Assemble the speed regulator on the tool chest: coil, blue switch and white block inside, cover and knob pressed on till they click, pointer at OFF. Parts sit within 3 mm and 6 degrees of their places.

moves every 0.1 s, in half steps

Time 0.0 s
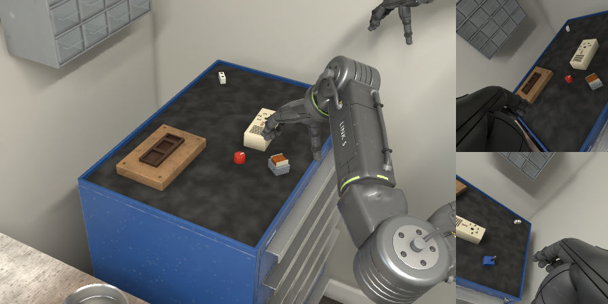C537 R594637548500600500431500573081t513490603i518589604m503589605r489590602l476588586e684604549 L531650457500600500569500427081t513510603i518411604m503410605r489410602l476412586e553630368

R504498500 L503498499
B502501504
B508502514
B516505528
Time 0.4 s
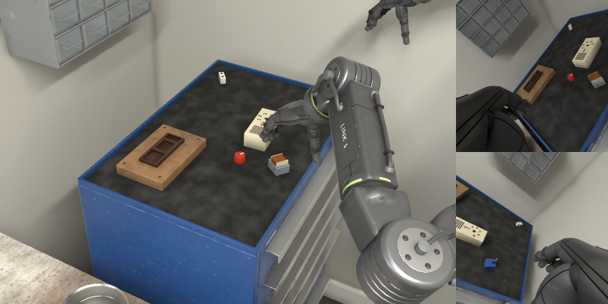C537 R590636547500600500430500571081t513490603i518589604m503589605r489590602l476588586e681604550 L529649454500600500570500429081t513510603i518411604m503410605r489410602l476412586e552630367

R496502500 L497502501 B525508542
B532511554
B538512564
B541514572
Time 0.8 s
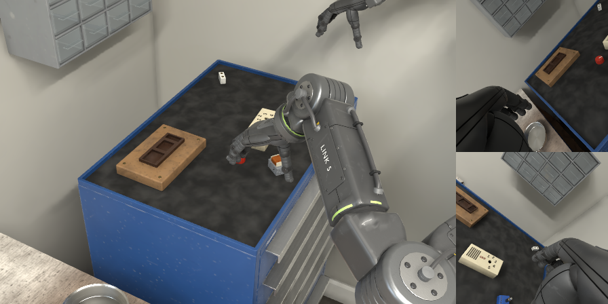C537 R558637540500600500419500559081t513490603i518589604m503589605r489590602l476588586e652604556 L513650438500600500581500441081t513510603i518411604m503410605r489410602l476412586e551630356

B544516577
B545517578
B545516577
B542515574
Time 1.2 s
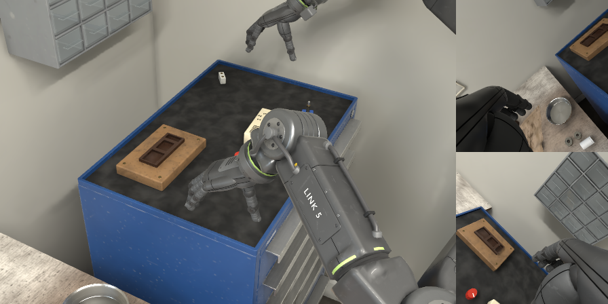C537 R518637520500600500408500539081t513490603i518589604m503589605r489590602l476588586e607604557 L497650411500600500592500460081t513510603i518411604m503410605r489410602l476412586e552630340

B539513568
B534511558
B527509547
B519507534
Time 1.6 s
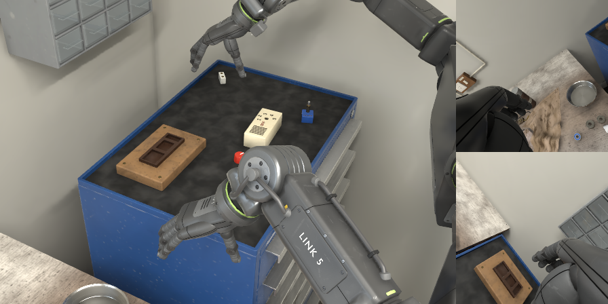C537 R493637500501600500403500524081t513490603i518589604m503589605r489590602l476588586e572604551 L490650390501600500597499475081t513510603i518411604m503410605r489410602l476412586e556630327

B511504519
hold
hold
hold
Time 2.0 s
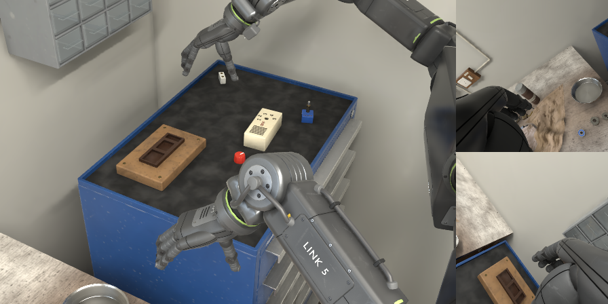C537 R491637498500600500403500522081t513490603i518589604m503589605r489590602l476588586e566604549 L490650387500600500597500477081t513510603i518411604m503410605r489410602l476412586e557630325

hold
hold
hold
hold
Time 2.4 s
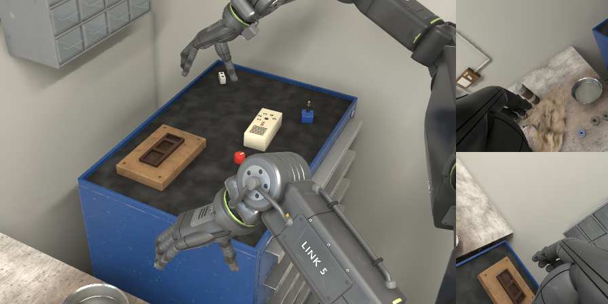C537 R490637498500600500403500522081t513490603i518589604m503589605r489590602l476588586e565604548 L489650387501600500597500477081t513510603i518411604m503410605r489410602l476412586e557630325

hold
hold
hold
hold
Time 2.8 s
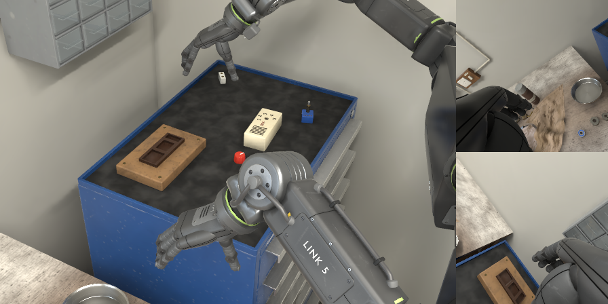C537 R491637498500600500403500522081t513490603i518589604m503589605r489590602l476588586e565604548 L489650387500600500597500477081t513510603i518411604m503410605r489410602l476412586e557630325

hold
hold
Rr500495501l500499500
Ri501500500m501500500r500472498l501485506
Ri502500500m502500500r501448478l504459500
